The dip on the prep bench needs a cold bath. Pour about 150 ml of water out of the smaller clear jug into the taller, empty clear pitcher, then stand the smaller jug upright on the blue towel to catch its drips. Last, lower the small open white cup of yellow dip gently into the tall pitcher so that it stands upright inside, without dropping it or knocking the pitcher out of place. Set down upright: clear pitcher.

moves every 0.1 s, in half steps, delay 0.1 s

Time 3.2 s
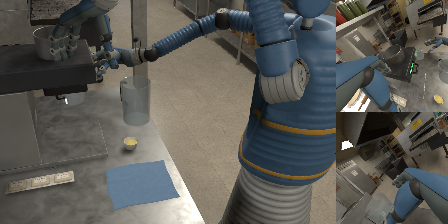C532 R410694668421534449446500584154t526483696i537667698m507668700r478668694e581637700 L442616515500600500589500454154t526517696i537333698m507332700r478331694e564528538

hold
hold
hold
R491504493
R477516483
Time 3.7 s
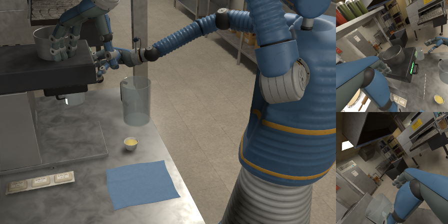C532 R409694668421534449446500584154t526483696i537667698m507668700r478668694e581636699 L442616515500600500589500454154t527517696i537333698m507332700r478331694e564528538

R460528471
R448536465
R441540462
R441542460t500504501i500496501m500496500r500496500
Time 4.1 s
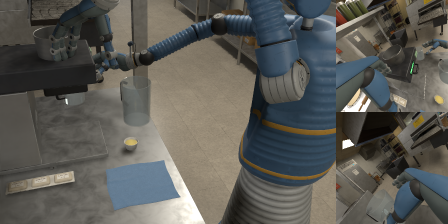C532 R401700662422534448445501583154t526483696i537667698m507668700r478668694e573643688 L442616515500600500589500454154t526517696i537333698m507332700r478331694e564528538

R447538461t500511502i500489501m500488500r500488500
R452534465i500492501m500488500r500488500
R458528471t500507500i500495500m500495500r500495500
R466522474t500504500i500497500m500496500r500497500
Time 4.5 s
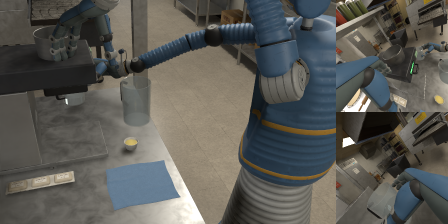C532 R390707656422534447444501583137t527494698i537657700m507656700r478657694e566652671 L442616515500600500589500454154t527517696i537333698m507332700r478331694e565528539

R479516481t500504501i500496501m500498500
R491510489t500501500i500498500
R493494492502504504500t500505500i500498500
R495484492502504506500t500511501i500496500m500498500
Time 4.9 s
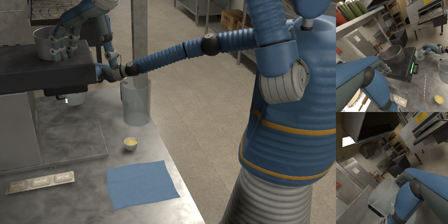C532 R386710653422534448445500583131t527497698i537653700m507655700r478655694e562658659 L442616515500600500589500454154t526517696i537333698m507332700r478331694e565528539

R504496494500504502500t500498500i500502500m500499500e484534405
R514508497i500502499e491524428
R520512501t500493499e495518454
Re499510478
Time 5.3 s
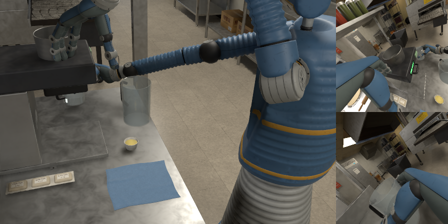C532 R384712653421534449445500584132t527496698i537654699m507654700r478655694e560662647 L442616515500600500589500454154t526517696i537333698m507332700r478331694e565528539

Rt500501499i500496500m500497500r500497500
Rt500504500i500493501m500495500r500495500
R520488497500500500500t500505500i500493500m500495500r500495500
R520488497t500505500i500494500m500495500r500495500
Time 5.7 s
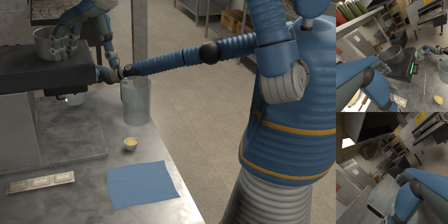C532 R384712653421533449446500584124t527499698i537648700m507649699r478651694e560662647 L442616515500600500589500454154t527517696i537333698m507332700r478331694e565528539

Rt500505500i500496500m500495500r500495500
Rt500504500i500494500m500495500r500495500
Rt499500500i500494500m500495500r500495500
Rt500499500i500495500m500495500r500495500
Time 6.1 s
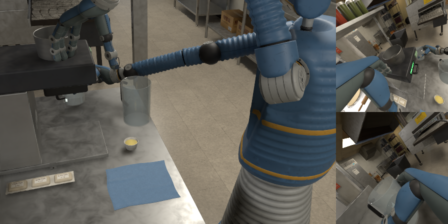C532 R384711653421533449446499584113t526502698i537640700m507642699r478644694e560662647 L442616515500600500589500454154t526517696i537333698m507332700r478331694e565528539

Ri500494500m500495500r500495500
Ri500495500m500495500r500495500
Ri500495500m500495500r500495500
Ri501500500m500495500r500495500
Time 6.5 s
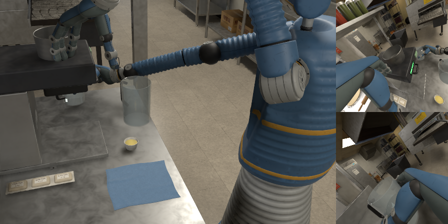C532 R384711653421533449446499584110t527501698i537636700m507637700r478638694e560662647 L442616515500600500589500454154t526517696i537333698m507332700r478331694e565528539

Ri500499500m499500500r500494500
Rt500510501i500495500m500499500r500499500
Rt500520501i500489500m500496499r500498500
Rt501528500i500485499m500493499r500497500
hold
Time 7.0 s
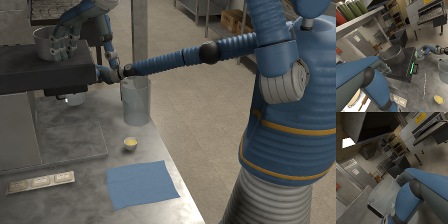C532 R384711653421533449446499584106t527503698i537635700m507636699r478637694e560662647 L442616515500600500589500454154t526517696i537333698m507332700r478331694e565528539

Rt501526500i499484499m500492499
Rr500496500
hold
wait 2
R518472495500500502500e499494520
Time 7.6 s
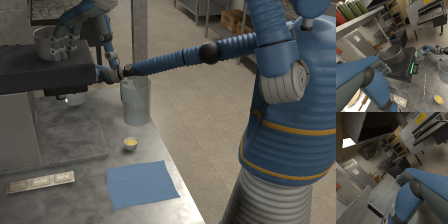C532 R384711653421533449446499584105t527504698i537635699m507636699r478637694e560662647 L442616515500600500589500454154t526517696i537333698m507332700r478331694e565528539

R518470497500500500500e502484532
R518466497e502476536
R520468501
R522454501
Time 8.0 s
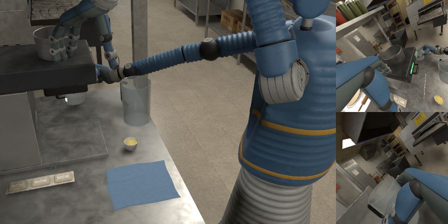C532 R384709653420533450447499585105t525504698i536635699m507636699r478637694e561658656 L442616515500600500589500454154t526517696i537333698m507332700r478331694e565528539

R522436503
R529426508
R539428515500498500500e508430562
R554440523500500500500e521432571
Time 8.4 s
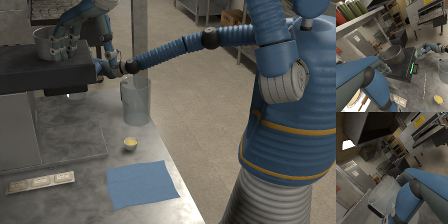C532 R388700654419533451448499585105t525504698i536635699m507636699r478637694e564647670 L442616515500600500589500454154t526517696i537333698m507332700r478331694e565528539

R570452532500500500500e531442582
R583460537500502498500e542452587
R591464540500500498500
R591462538498500500500
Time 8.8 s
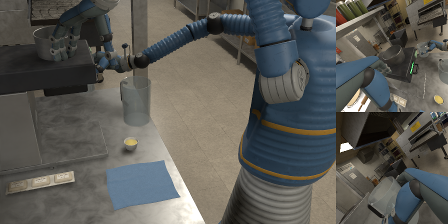C532 R404694661417534456453498588105t525504698i536635699m506636699r478637694e572635688 L442616515501600500589500454154t526517696i537333698m507332700r478331694e564528538

R591460536498500500500
R588458532498502500500
R586450530498504500500
R588448524498506500500
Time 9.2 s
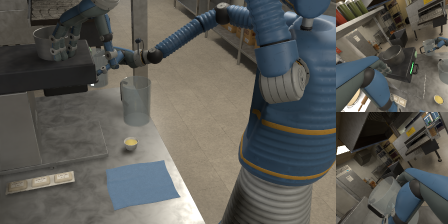C532 R418690667415534459456499590105t525504698i536635699m506636699r478637694e582627701 L442616515501600500589500454154t526517696i537333698m507332700r478331694e564528538

R589450516500506502500
R592456502500508502500
R593468484500510502500e534488530
R590474464498510502500
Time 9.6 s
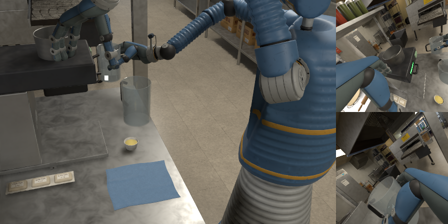C532 R435684669412534466464498593105t525504698i536635699m507636699r478637694e591620710 L442616515500600500589500454154t527517696i537333698m507332700r478331694e564528538

R585484446498508500500
R576484437498506502500
R570486435498504502500
R562490442500504502500t504526500
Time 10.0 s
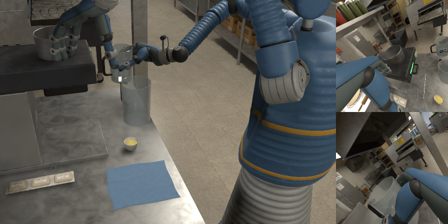C532 R450683660410534472470499595105t525504698i536635699m506636699r478637694e592619711 L442616515500600500589500454154t526517696i537333698m507332700r478331694e564529538

R551488453
R536488466498500502500e496512498
R517488479498498502500
hold
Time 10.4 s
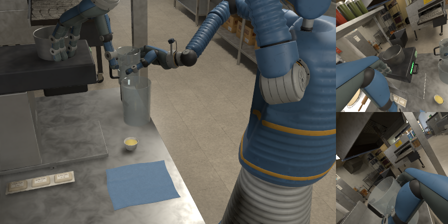C532 R457683653410534474472499596105t526504698i536635699m506636699r478637694e592620710 L442615515500600500589500454154t526517696i537333698m507332700r478331694e564528538

hold
hold
hold
R504490500
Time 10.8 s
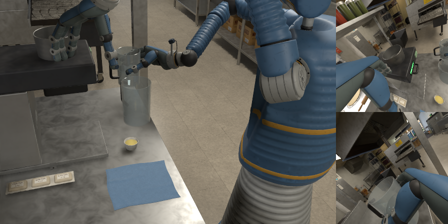C532 R456683653410534473471499596105t526504698i536635699m507636699r478637694e592620710 L442616515500600500589500454154t526517696i537333698m507332700r478331694e564528538

hold
R506490500
hold
R504490502
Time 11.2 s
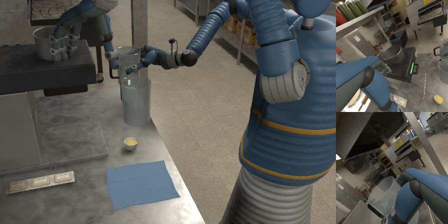C532 R457682653410533473471499596105t526504698i536635699m507636699r478637694e592620710 L442616515500600500589500454154t526517696i537333698m507332700r478331694e564528538

hold
hold
hold
R504488500506500502500
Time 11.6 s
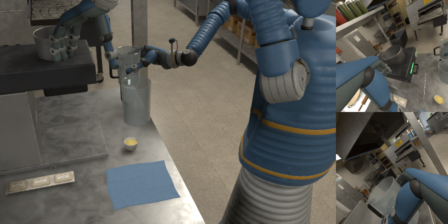C532 R457682653410533473471499596105t526504698i536635699m506636699r478637694e592620711 L442616515500600500589500454154t526517696i537333698m507332700r478331694e564528538

R506482498516500505500
R506476494527500508500
R505470492535500510500
R505466490539500511500
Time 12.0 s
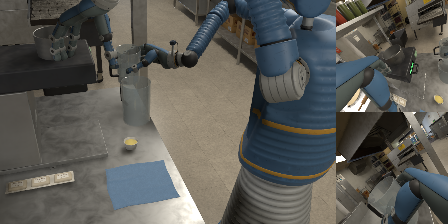C532 R457679652408533478471481594105t526504698i536635699m506636699r478637694e589618708 L442616515500600500589500454154t526517696i537333698m507332700r478331694e564528538

R507464488541502513500
R509464483543500513500
R509462481543500513500
R509458479543500513500
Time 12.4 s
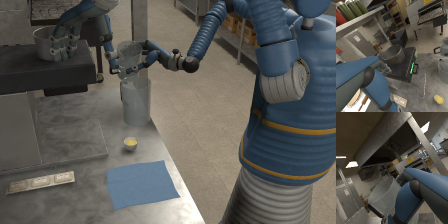C532 R458673650406530487474455585105t527504698i536635699m506636699r478636694e584615703 L442616515500600500589500454154t526517696i537333698m507332700r478331694e564528538

R510458475543502513500
R514458467541502513500t501526500
R513458461541500511500
R515460457537500512500
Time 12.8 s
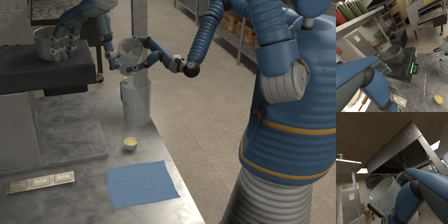C532 R459667645404526494478435573105t527504698i536635699m506635699r478636694e579611696 L442616515500600500589500454154t527517696i537333698m507332700r478331694e564528538

R517464455535500510500
R517468455531500510500
R515470459527500508500
R512476469522500507500
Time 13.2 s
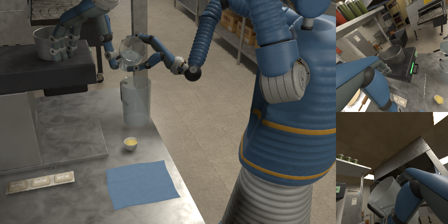C532 R461662638402521498482421559105t527503698i536634699m506635699r478636694e574607689 L442616515500600500589500454154t526517696i537333698m507332700r478331694e564528539

R509478479518500507500
R505480492516500505500
R504482496516500505500t499527500r501496500
R504480498516500505500e495498490
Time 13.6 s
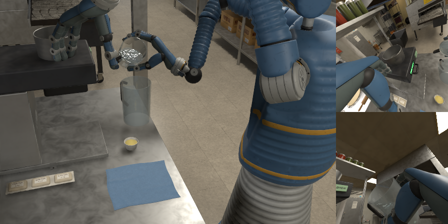C532 R462659635402518501485415550105t527503698i536634699m507635699r478635694e572605685 L442616515500600500589500454154t526517696i537333698m507332700r478331694e564528539

R506480498516500505500
R506482498516500505500
R506480498516498505500
R504480496516500505500
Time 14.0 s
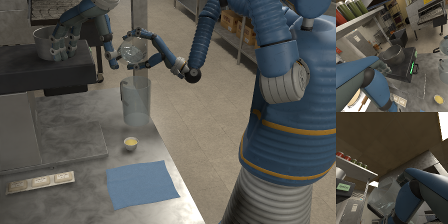C532 R462657634401515502487410541105t527503698i536634699m507635699r478635694e572603684 L442616515500600500589500454154t526517696i537333698m507332700r478331694e564528539

R504482498516500505500
R504486498
hold
R504492502
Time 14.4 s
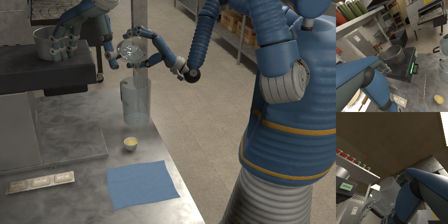C532 R462655634401513503489407535105t527503698i536634699m507635699r478635694e572601682 L442616515500600500589500454154t526517696i537333698m507332700r478331694e564528539

hold
hold
hold
hold
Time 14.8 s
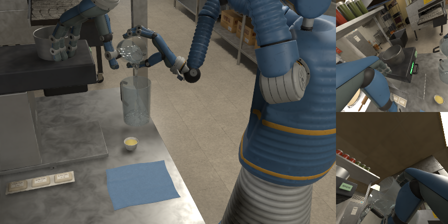C532 R462655634401513503489407535105t527503698i536634699m507635699r478635694e572601682 L442616515500600500589500454154t526517696i537333698m507332700r478331694e564528539

hold
hold
hold
hold
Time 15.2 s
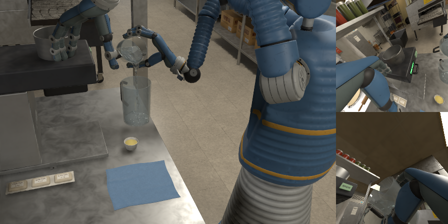C532 R462655634401513503489407535105t527503698i536634699m507635699r478635694e572601682 L442616515500600500589500454154t526517696i537333698m507332700r478331694e564528539

hold
hold
hold
hold
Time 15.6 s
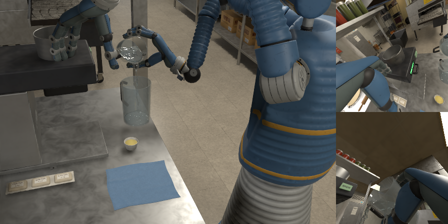C532 R462655634401513503489407535105t527503698i536634699m507635699r478635694e572601682 L442616515500600500589500454154t526517696i537333698m507332700r478331694e564528539

hold
hold
Rt501529500i500484499m501492499
hold
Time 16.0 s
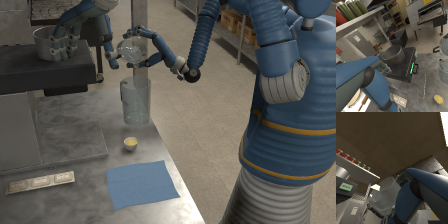C532 R462655634401513503489407535105t527503698i536634699m507635699r478635694e572601682 L442616515500600500589500454154t526517696i537333698m507332700r478331694e564528539

hold
hold
hold
hold
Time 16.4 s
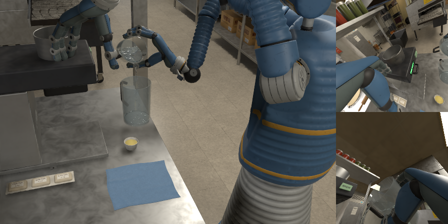C532 R462655634401513503489407535105t527503698i536634699m507634699r478635694e572601682 L442616515500600500589500454154t527517696i537333698m507332700r478331694e564528539

R504496502
R504500502494500498500
R504508504486500497500
R502514506478500493500
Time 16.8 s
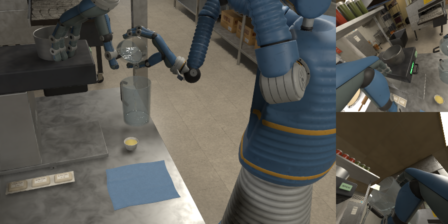C532 R462656634401514503488408538105t527503698i536634699m507634699r478635694e572602683 L442616515500600500589500454154t526517696i537333698m507332700r478331694e564528539

R503520508473500492500
R501520512471500492500
R499518516471500492500
R499514520478500493500
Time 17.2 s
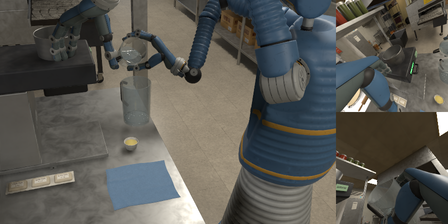C532 R462660636402519500484417554105t527503698i536634699m507634699r478635694e573606687 L442616515500600500589500454154t526517696i537333698m507332700r478331694e564528539

R499508518484498495500
R501504516
R501500512496500498500
hold
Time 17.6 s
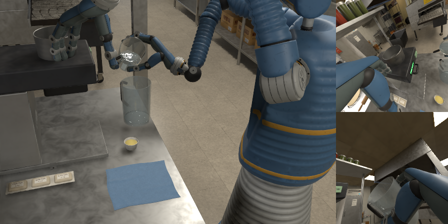C532 R461663639402521498482422560105t527503698i536634699m507634699r478635694e575608690 L442616515500600500589500454154t527517696i537333698m507332700r478331694e564528539

hold
R504494502500500500500
hold
hold
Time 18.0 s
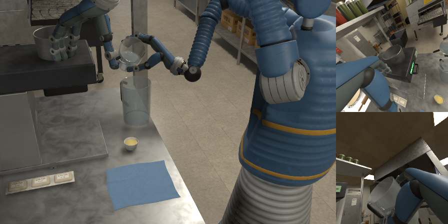C532 R461663639402522498481423561105t527503698i536634699m507634699r478635694e575608690 L442616515500600500589500454154t526517696i537333698m507332700r478331694e564528539

hold
hold
R504496502
hold
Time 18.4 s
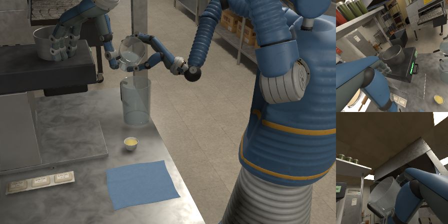C532 R461663639402522498481423561105t527503698i536634699m507634699r478635694e575608690 L442616515500600500589500454154t526517696i537333698m507332700r478331694e564528539

hold
hold
hold
hold
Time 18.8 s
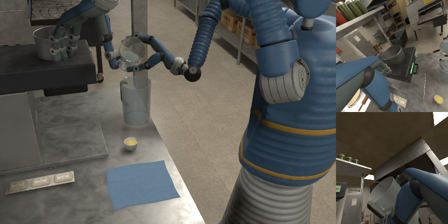C532 R461663639402522498481423561105t527503698i536634699m507634699r478635694e575608690 L442616515500600500589500454154t526517696i537333698m507332700r478331694e564528539

R506490502494500498500
R506484504488500497500
R507476508480498493500
R507472510473498492500
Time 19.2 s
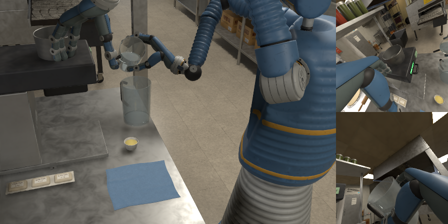C532 R461662640403523496480428566105t527503698i536634699m507634699r478635694e577607692 L442616515500600500589500454154t526517696i537333698m507332700r478331694e564528539

R507470510469498490500
R507468512467498490500
R507466512467498490500
R507466512465498490500
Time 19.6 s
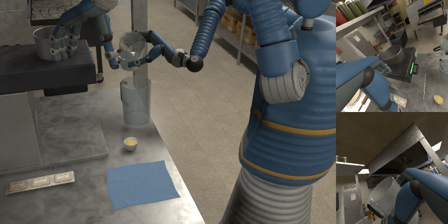C532 R461658641405528490475444579105t527503698i536634699m507634699r478635694e582605698 L442616515500600500589500454154t526517696i537333698m507332700r478331694e564528538

R509466511465498488500
R509468509467498488500
R509468509467496490500
R512468503467494490500e538498536
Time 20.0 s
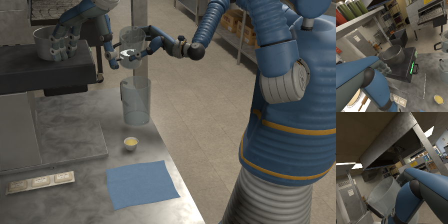C532 R462653642407533481470467590105t526503698i536634699m507634699r478635694e589602704 L442616515500600500589500454154t526517696i537333698m507332700r478331694e564528538

R525466486467490490500
R540466467469484488500
R558470438475474490500
R569474421481470491500
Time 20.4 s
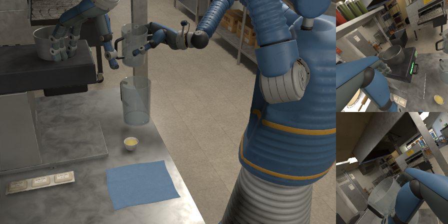C532 R468649637412534468461485591105t526503698i536634699m507635699r478635694e597600711 L442616515500600500589500454154t526517696i537333698m507332700r478331694e564528538

R572478409486466493500
R570482403486466493500e532500524
R563490398488464493500e521506517
R557498394492464495500
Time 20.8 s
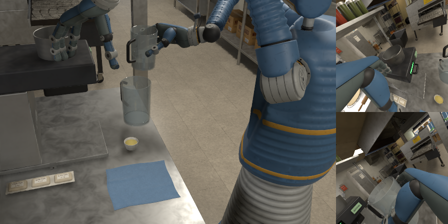C532 R480647619422534448443495582105t526503698i536634699m507635699r478635694e602598714 L442616515500600500589500454154t526517696i537333698m507332700r478331694e564528538

R549504389494466496500
R541512385496468498500
R532518382498468498500
R526522382500470500500
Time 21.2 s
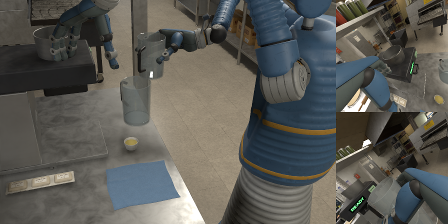C532 R488649595435534432427499568105t526503698i536634699m507635699r478636694e599599712 L442616515500600500589500454154t526517696i537333698m507332700r478331694e564528539

R524522382500470500500t503529500m500492499r500496500
R524524382500470500500e452534469
R524524382500470500500e449538463
R523526384500472500500e447538459
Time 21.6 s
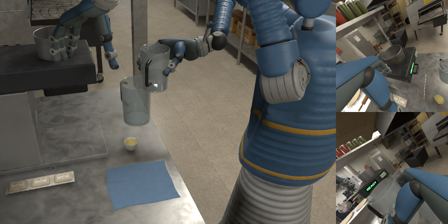C532 R492654576447534422417498556105t526503698i536634699m506635700r478636694e590603705 L442616515500600500589500454154t526517696i537333698m507332700r478331694e564529539

R515530385498474500500e443536452
R507536387498476500500
R499544390500476500500
R493548394500478500500
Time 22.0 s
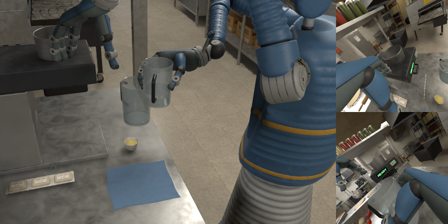C532 R494662553461534414409498541105t526503698i536634699m506635700r478635694e579610696 L442616515500600500589500454154t526517696i537333698m507332700r478331694e564528539

R487552399500482500500
R482554401500484500500
R478556403500486500500
R476558403500486500500
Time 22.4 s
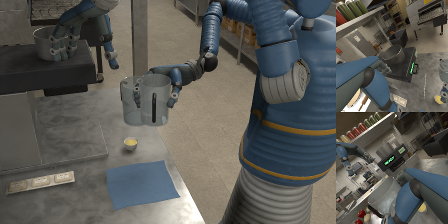C532 R490672534472533410405499530105t526503698i536634699m506635700r478635694e570618684 L442616515500600500589500454154t527517696i537333698m507332700r478331694e564528539

R476558405500486500500e455570427
R478558405502486500500e461566426
R476558405502486500500e465566424
R476556405500486500500e467558418
